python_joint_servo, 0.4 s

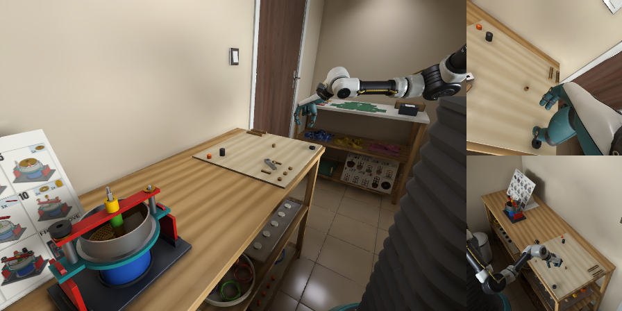R joints -11 50 103 23 -60 46, 409 -502 150, -1 0 -100, 88 -48 0, 41, tips 15 19 125, 23 75 125, 6 75 125, -10 40 66, -21 39 60. Torso joints 455. Base. Camera 443 513 425, 25 -87 -41, -96 -28 2
arm.servo_j([-0.186, 0.873, 1.796, 0.401, -1.053, 0.802])
arm.gripper.move(0.041)
arm.move_thumb(0.015, 0.019, 0.125)
arm.move_index(0.023, 0.075, 0.125)
arm.move_middle(0.006, 0.075, 0.125)
arm.move_ring(-0.010, 0.040, 0.066)
arm.move_little(-0.021, 0.039, 0.060)
torso.move(0.455)
base.move(0.000, 0.000, 0.000)

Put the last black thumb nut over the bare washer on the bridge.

arm.servo_j([-0.401, 1.007, 1.640, 0.571, -0.642, 0.661])
arm.move_thumb(0.014, 0.019, 0.125)
arm.move_ring(-0.010, 0.040, 0.065)
